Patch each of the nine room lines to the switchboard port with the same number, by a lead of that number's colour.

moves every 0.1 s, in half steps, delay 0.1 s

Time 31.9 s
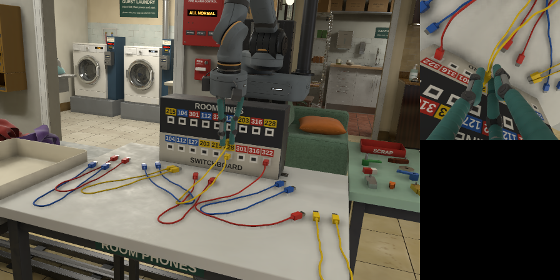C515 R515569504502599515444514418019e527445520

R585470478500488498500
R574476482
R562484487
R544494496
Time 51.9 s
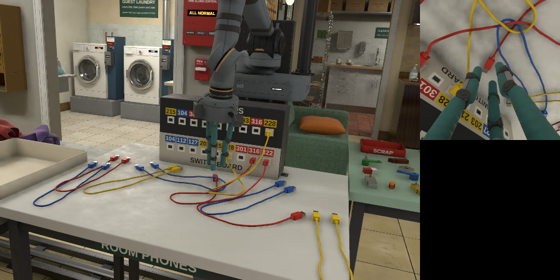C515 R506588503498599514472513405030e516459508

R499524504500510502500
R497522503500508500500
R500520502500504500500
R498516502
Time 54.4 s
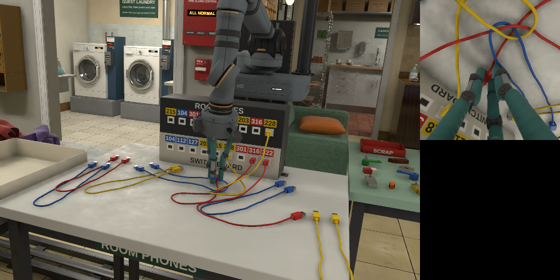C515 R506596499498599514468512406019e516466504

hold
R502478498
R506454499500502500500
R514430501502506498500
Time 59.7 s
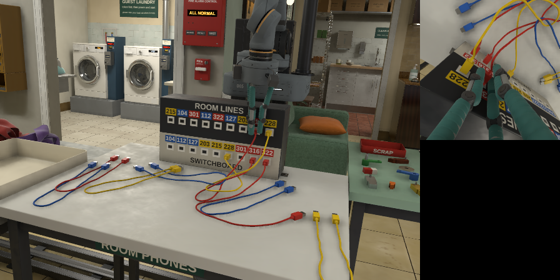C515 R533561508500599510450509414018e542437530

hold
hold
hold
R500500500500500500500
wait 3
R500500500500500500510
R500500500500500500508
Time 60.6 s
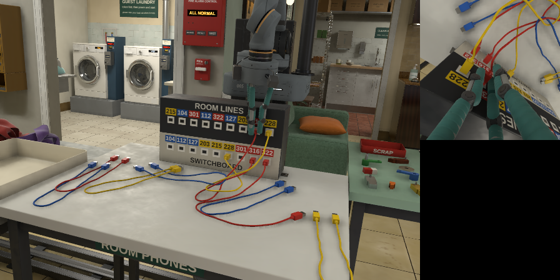C515 R533561508500599511450510414019e542438529

hold
hold
hold
hold
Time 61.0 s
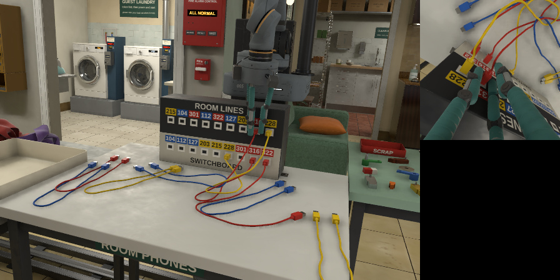C515 R533561508500599511450510414027e542438529

R493482486
R483466476
R457464480500506500500
R430470492500514498503
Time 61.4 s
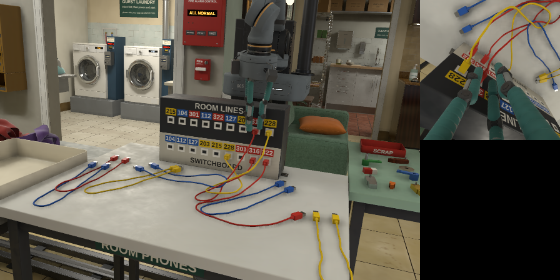C515 R530557505500599511450510414027e541437531

R414482509503522497500
R409496522505530497500
R416510528507532497500
R422520527507534495500
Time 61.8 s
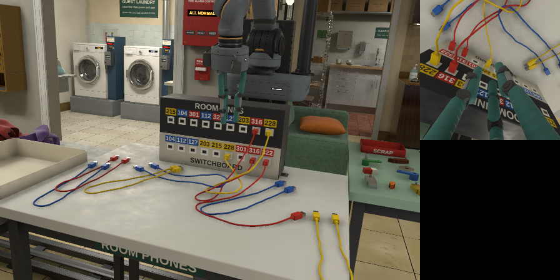C515 R509554509506599514433514427030e526437532

R429534525507534495500
R434548522505534497500
R440562519504532499500
R447572519504530499500
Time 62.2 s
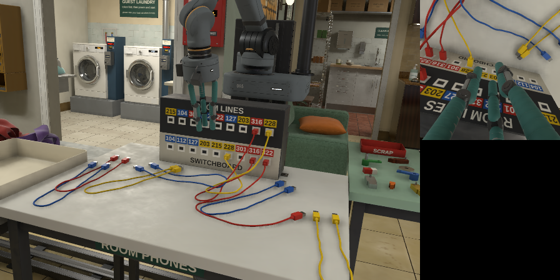C515 R496563513512598516419519445030e513442529

R449576515504526499500
R454574514502520498500
R462566512
R473556508500502502500
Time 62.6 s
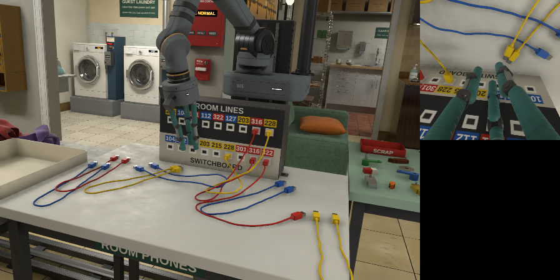C515 R485579517518597517411523461030e495454523

R485542505
R491528502
R496514501
hold
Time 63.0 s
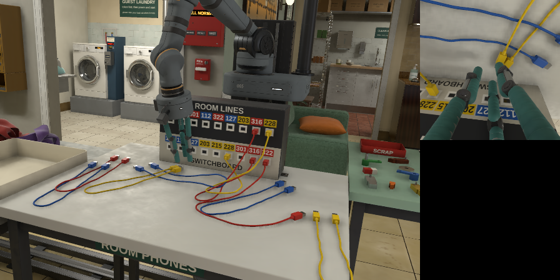C515 R482588518517597516411522461030e489462521

hold
hold
R500510508500486500500
R500520516502472500500
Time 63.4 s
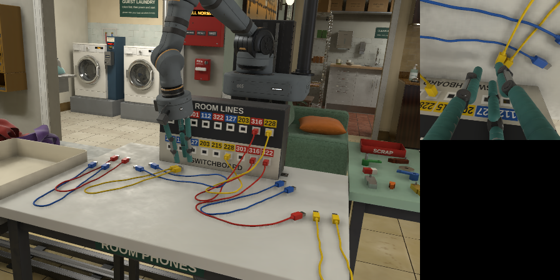C515 R482588518516597516411522460030e488462521

R501520513502480500500
R501516504
R500512500
R500510500500500500500
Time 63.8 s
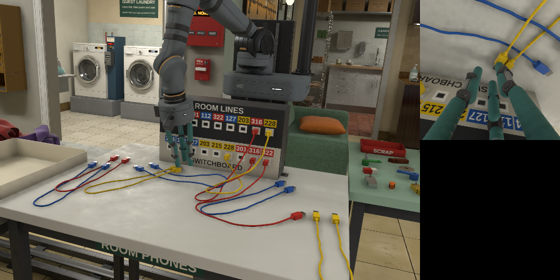C515 R482592520515597519416522450029e487465519

hold
hold
R504506499
R511506498
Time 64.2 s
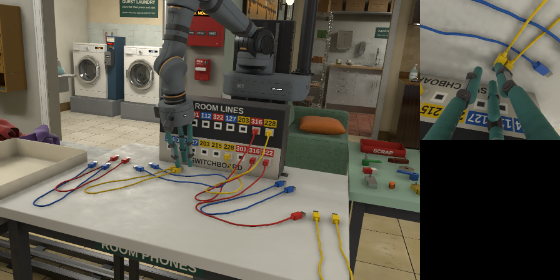C515 R482593520514597519416522450029e488465519

R519504498
R525506498
R531506499
R533506499
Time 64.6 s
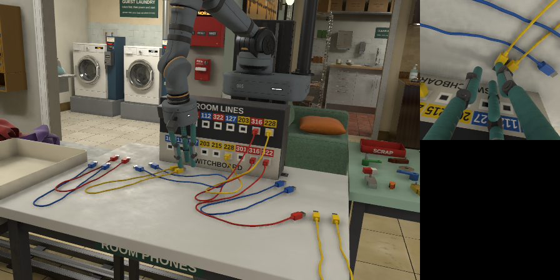C515 R486592520513597518416521450030e490464518

R529506500
R523504499
R514498501
R506490501
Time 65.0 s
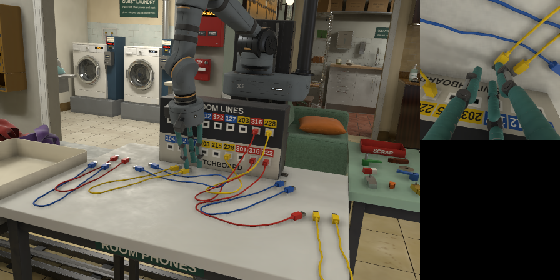C515 R490592519514597519416521450030e493464517

R495478495
R486472489498502500500
R475480482495506503500
R466488478495510505500
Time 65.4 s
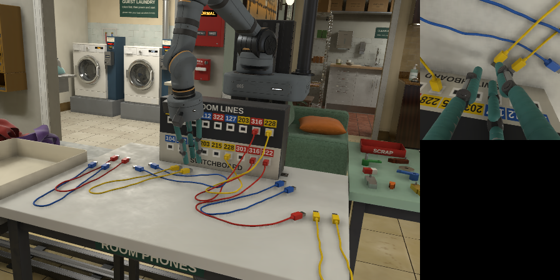C515 R488588518514597518416521451030e494461518

R470494479495508503500
R479496485495506503500
R487498493
hold
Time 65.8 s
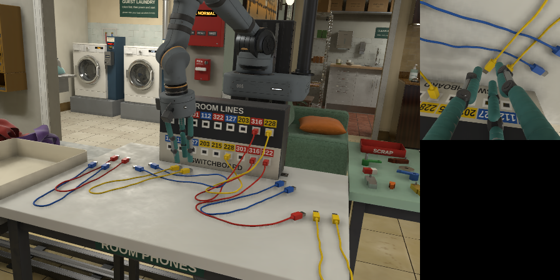C515 R482586514512598514412517455030e492460520

hold
hold
R498508500502512500500
R494518501502524500500
R492522500502530502500
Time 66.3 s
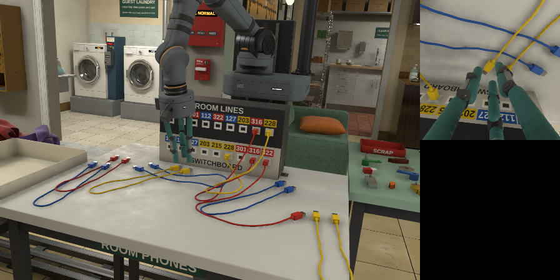C515 R482588514512598514410517460030e491462520

R494520501502532502500
R498520500502524500500
R496520499502514502500
R498520502
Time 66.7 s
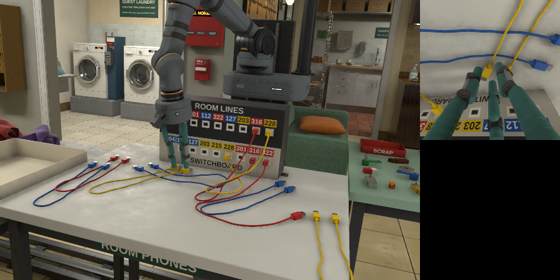C515 R481592514514598512404517480030e488466519

R500516502500502500500
R500512500
R498508500
R500506500
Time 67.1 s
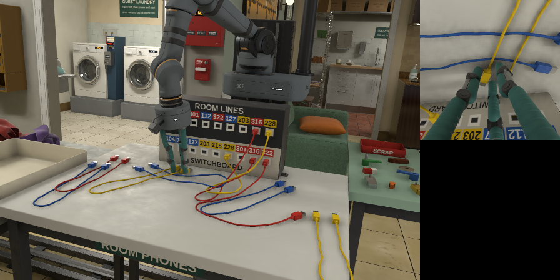C515 R480596514514598512403516481030e487468518

R500502500500500500480
R500502498500496500500
R500502498500492500500
hold
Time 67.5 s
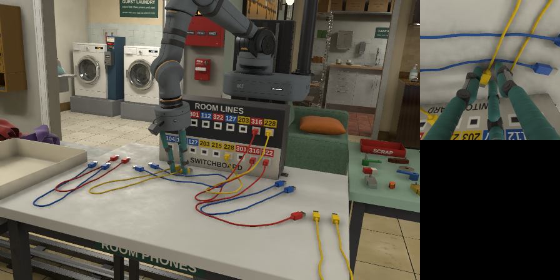C515 R480596514514598512403516481030e487468518

hold
hold
hold
hold
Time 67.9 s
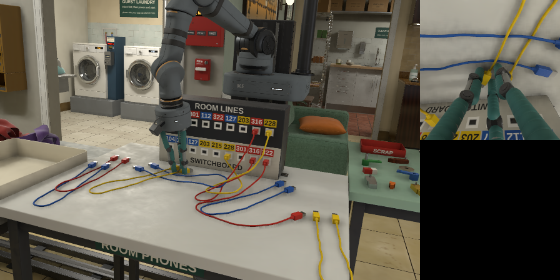C515 R480596514513598513404516478021e487468518

hold
hold
hold
hold
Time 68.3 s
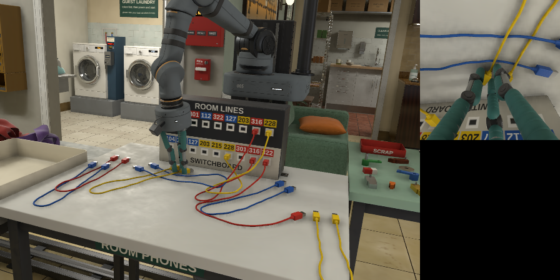C515 R480596514514598513404516478019e487468518

hold
R504486501500490500500
R508472502500478500500
R512472501502470498500
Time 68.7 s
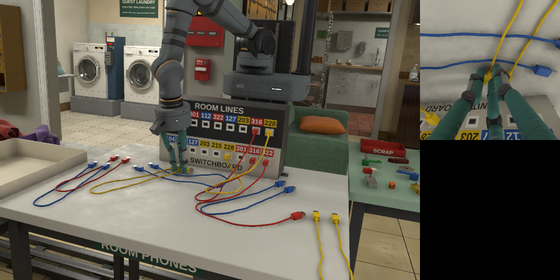C515 R480595514513598513404516475019e488467518

R514480501503466497500
R512484501502464498500
R512486501502466498500
R514486501502464498500
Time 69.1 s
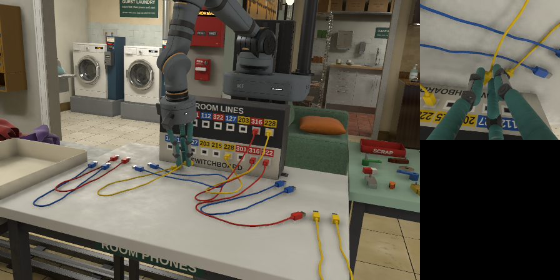C515 R483590514510598518415518450019e494462517

R516488502502464498500
R516488502502466498500
R518486500502466498500
R522484501502466498500
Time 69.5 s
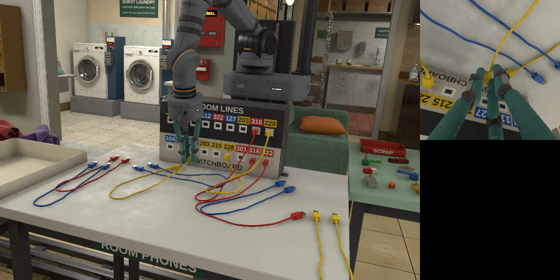C515 R487587514506598521432519429019e499459515

R526486504502470498500
R524492510502482498500
R522498511
R512500509
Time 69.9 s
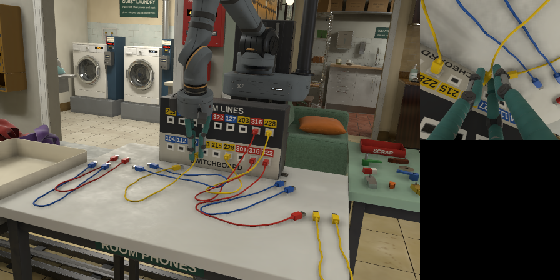C515 R492584516502597523446521418019e504457515

hold
hold
hold
hold
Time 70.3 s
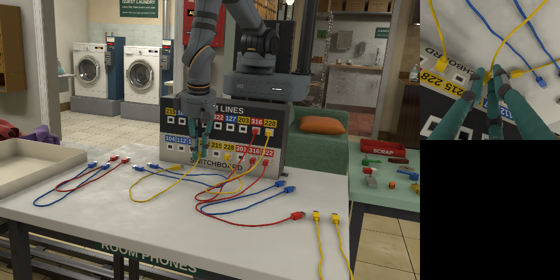C515 R493584516503597523446521419019e504457515

hold
hold
R503502505500496500500
R504504509500494500500
R504502509
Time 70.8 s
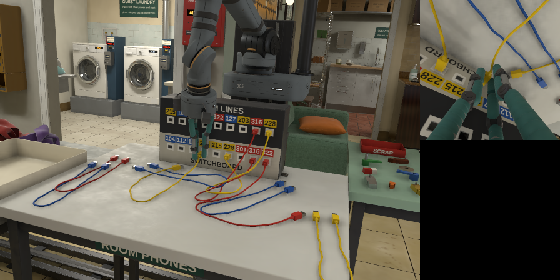C515 R494585517502597523448521417019e504457515

R504500509
R504500511500498500500
R506500512
R506500510500496500500
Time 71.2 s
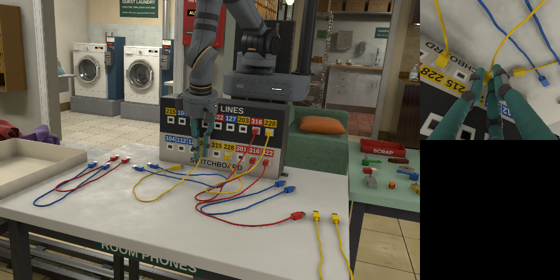C515 R494585519502597523449521417018e504456515

R507500514
R508500518
R511500525
R512502527
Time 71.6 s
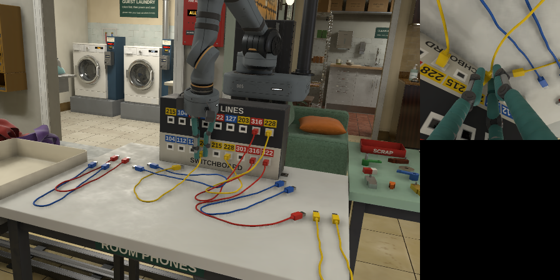C515 R494584519500598521450518415018e505455517

R513502532
R516502537
R517502541
R519502543
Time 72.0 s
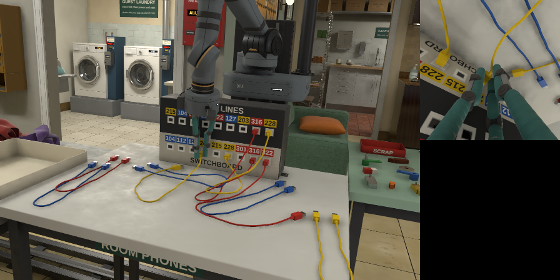C515 R494584519499598519451516414018e506454518

R501498504500500500500
hold
hold
hold
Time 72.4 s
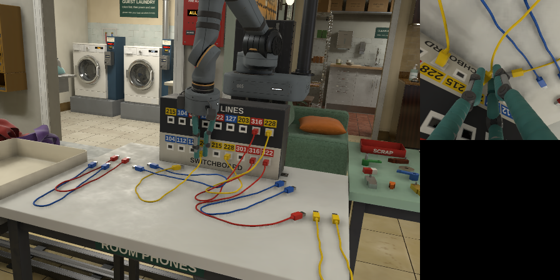C515 R494584519499598518451515414018e506455518

hold
hold
R500498500
R499498494
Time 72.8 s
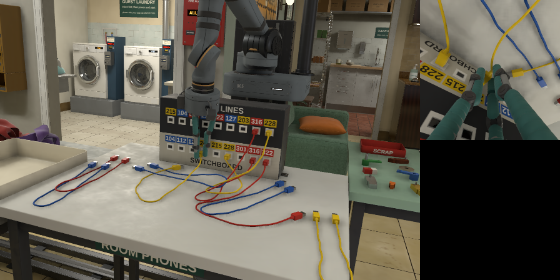C515 R494584519499598518451516414018e506455517

R497498493
hold
hold
R500500500
hold
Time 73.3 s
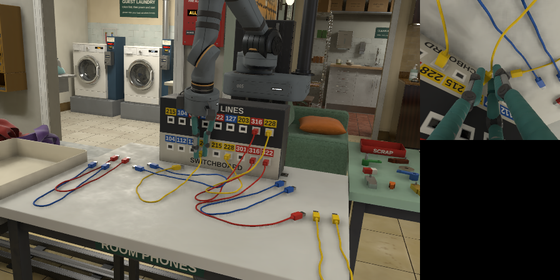C515 R494584518499598519451516414018e506455517

hold
R498502500505508497500
R498502498509514496500
R500502500
R501500504502502498500
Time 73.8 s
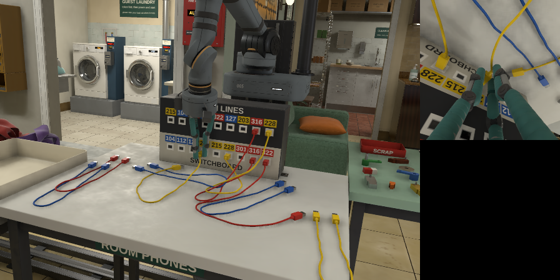C515 R494584518503597523446521418018e504456516

R503500507
R502500502
hold
hold
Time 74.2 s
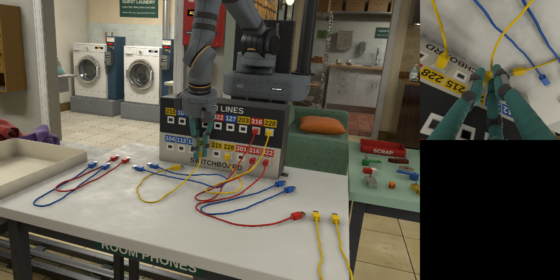C515 R494584519503597523446521419018e504456516

hold
R502500502
R503500505
R503500507
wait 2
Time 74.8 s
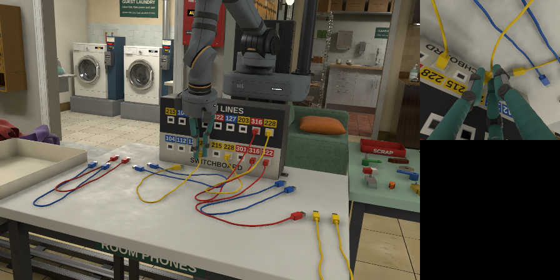C515 R494584519503597523446521418018e504456516

R504500509
hold
R502502509
hold
R502498509
R505498507
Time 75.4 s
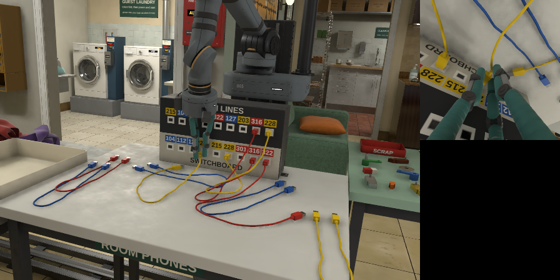C515 R494584519503597523446521418018e504456516

hold
R507498506
R509500506
R506502508
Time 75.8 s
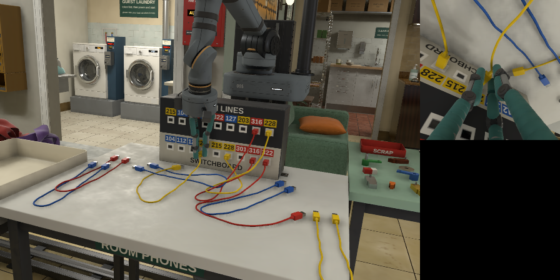C515 R494584519502597523446520418018e504456516

R506502508
R506504510
R504504509
R502502511
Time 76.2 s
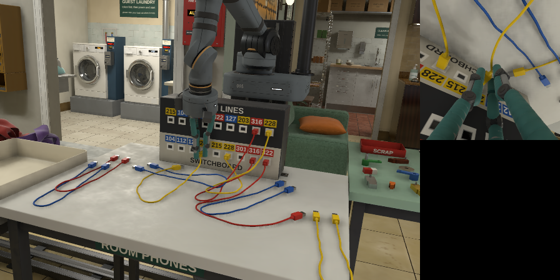C515 R494585519502597523446520418018e504456516

R500502510
R500500510
R500498510
R500496510
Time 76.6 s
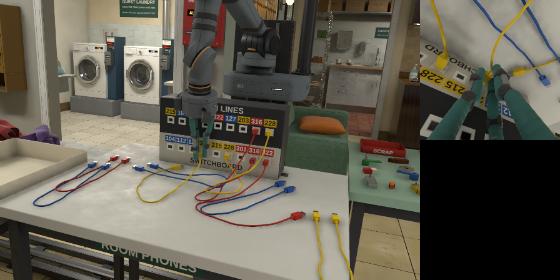C515 R494585519503597522446520418018e504456516

hold
R505498507
hold
R505500507
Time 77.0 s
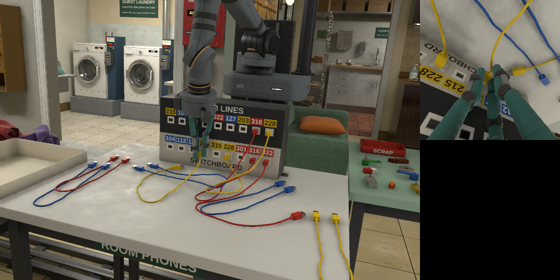C515 R493585519503597523446520418018e504456516

R504500509
hold
R506500510500502500500
hold
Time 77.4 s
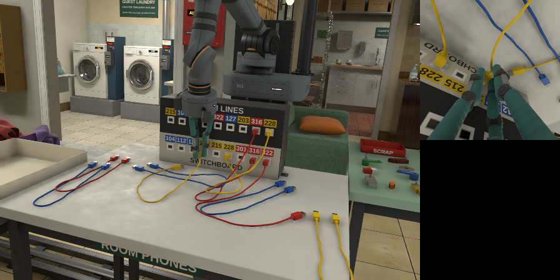C515 R494585519502597523446520418018e504456516

R506500512
R506500512500500498500
hold
R504500509
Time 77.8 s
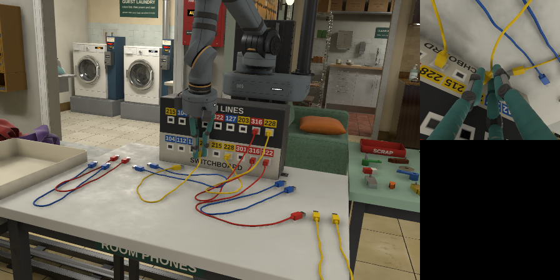C515 R494584520502598521447519418018e504455517

R505502507502500500500
hold
hold
R504502509
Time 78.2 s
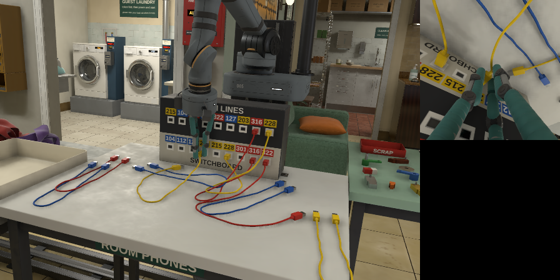C515 R494584520502598521447519417018e504455517

R502504509
R502502509
R502500509
R503498507
R505498507
hold
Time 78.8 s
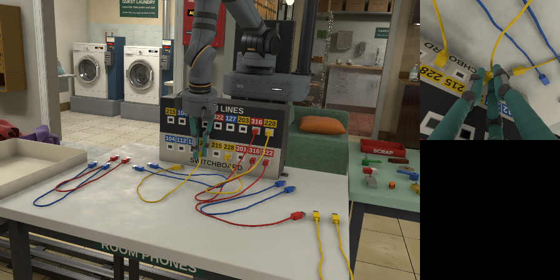C515 R494584520502598520447518417018e504455517

R506498508
hold
R509500506
R508502508
hold
R508504508
hold
R506506508
hold
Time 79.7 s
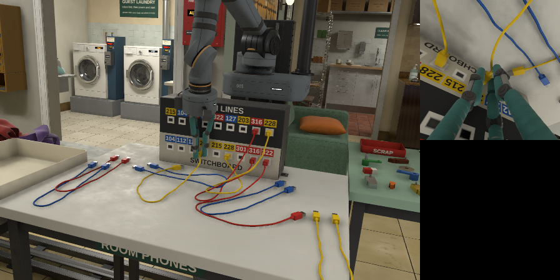C515 R494585520502598520447518417018e504456517

R505506507
R502504509
hold
R503500507
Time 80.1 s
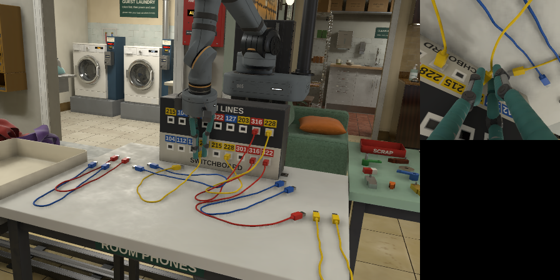C515 R494585520502598521447519418018e503456517

R500498508
hold
R500496508
R503498507502500498500
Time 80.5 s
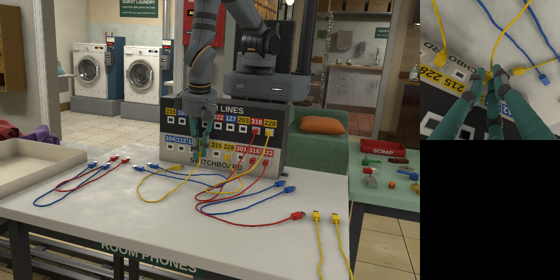C515 R494585520502598520447518418018e503456517

R505498507501500496500
R505498507501500494500
R505500507501500494500
R506500508501500496500
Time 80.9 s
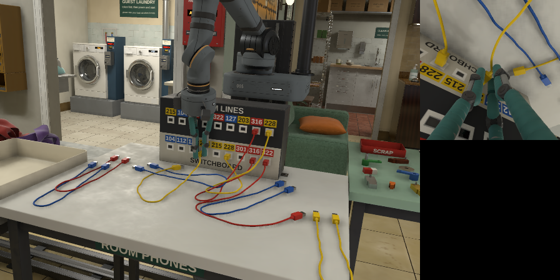C515 R494585520505598520447519417018e501456518

hold
R505500507500502500500
R506500510500502500500
hold
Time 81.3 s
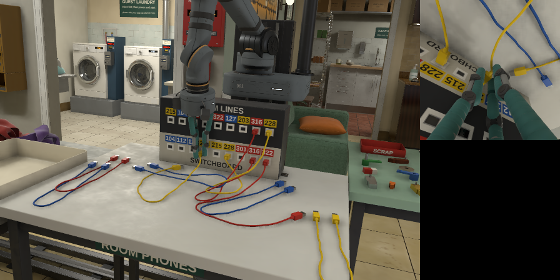C515 R494585520505598519447519417018e501455518

R506502512500500500500
hold
R504502509500500498500
hold
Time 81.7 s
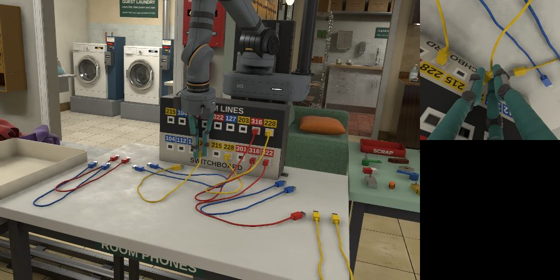C515 R494584521505598517447517417018e501455519

hold
R505502507
R505500507
R500500502500500500500
hold
